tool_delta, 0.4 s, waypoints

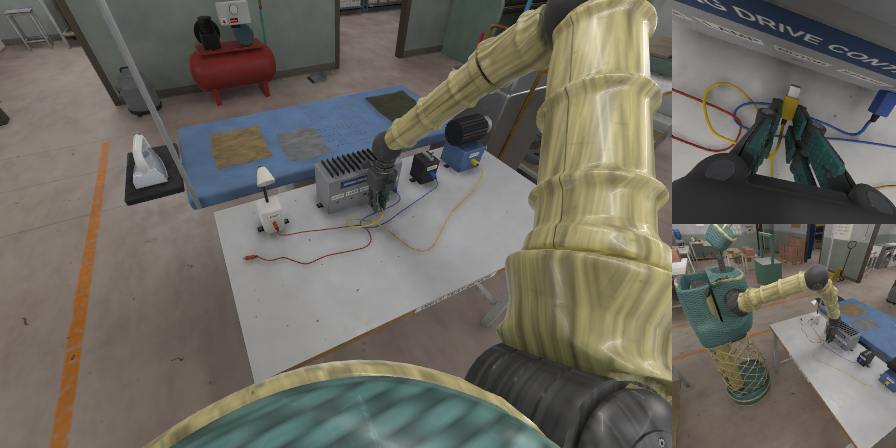R 141 678 728, -2 100 4, 91 0 42, 16. Base. Head -26 47. Camera 737, 0 73 68, 100 0 0

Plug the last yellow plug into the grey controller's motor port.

R499502498500500499485 B500500500
